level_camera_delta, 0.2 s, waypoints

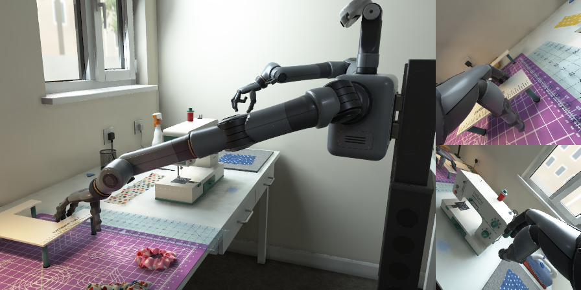R 115 217 1619, -18 98 0, -98 -18 -1, 39, tips 17 19 124, 26 74 125, 6 75 125, -13 40 67. L -410 481 1005, -20 98 5, 92 21 -32, 96, tips 17 13 122, 29 -106 123, 6 -107 125, -18 -107 121. Base. Camera 549, 0 23 97, 100 -1 0

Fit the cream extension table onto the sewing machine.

R500501500500500500501t500500500i500500500m500500500r500500500 L500500500t500500500i500500500m500500500r500500500 B500500500
